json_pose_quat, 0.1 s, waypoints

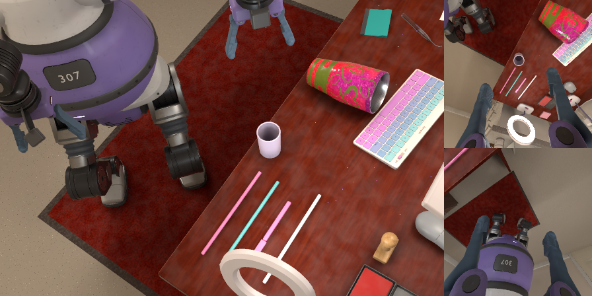R 445 14 301, 0 0 -100, 0 -100 0, 100. L 369 445 346, 0 0 -100, 0 100 0, 100. Camera 1029 349 1073, -53 -2 -85, 18 98 -13
{"right": {"position": [0.445, 0.014, 0.301], "rotation": [0.000, -1.000, 0.000, 0.001], "gripper": 0.100}, "left": {"position": [0.369, 0.445, 0.346], "rotation": [0.000, 0.000, -1.000, 0.000], "gripper": 0.100}}

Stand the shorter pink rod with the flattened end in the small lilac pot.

{}
